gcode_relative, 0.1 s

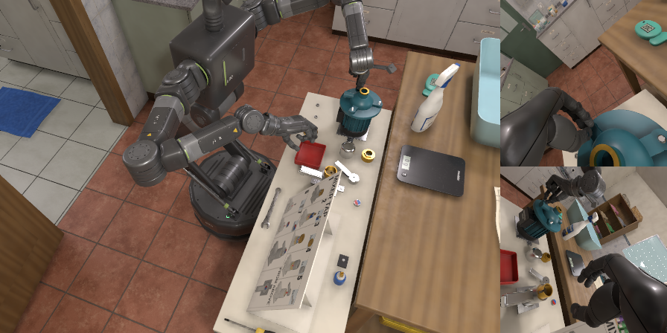R 435 -156 1064, 46 8 -88, 45 84 31, 35, tips 15 22 124, 23 72 126, 6 72 125, -10 40 66, -21 39 59. L 463 271 976, 0 0 -100, 20 -98 0, 0, tips 14 -38 123, 24 -50 125, 6 -56 125, -10 -42 58, -21 -41 53. Base. Camera 708 -831 1976, -33 46 -82, 85 53 -4

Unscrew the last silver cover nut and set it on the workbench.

T1 G91 G1 X0.3 Y0.0 Z-0.1 A0.0 B0.0 C0.0 S35.7
T2 G91 G1 X0.4 Y0.0 Z0.1 A0.0 B-0.1 C2.5 S0.0
